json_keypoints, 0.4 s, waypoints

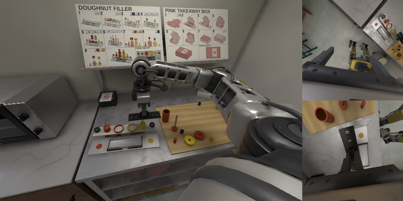R 405 -239 168, -1 0 -100, -87 50 0, 11. L 330 200 468, 0 0 -100, 0 -100 0, 110. Base. Head -38 36. Camera 110 -53 486, 64 -49 -59, -61 -79 0
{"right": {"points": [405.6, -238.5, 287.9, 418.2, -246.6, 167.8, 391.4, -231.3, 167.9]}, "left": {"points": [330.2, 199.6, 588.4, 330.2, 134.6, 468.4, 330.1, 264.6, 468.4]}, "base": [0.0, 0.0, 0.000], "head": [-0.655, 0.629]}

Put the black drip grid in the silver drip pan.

{"right": {"points": [411.0, -133.7, 228.3, 419.2, -139.1, 108.3, 402.0, -128.8, 108.4]}, "left": {"points": [330.1, 199.7, 588.3, 330.1, 134.7, 468.3, 330.0, 264.7, 468.3]}, "head": [-0.654, 0.628]}
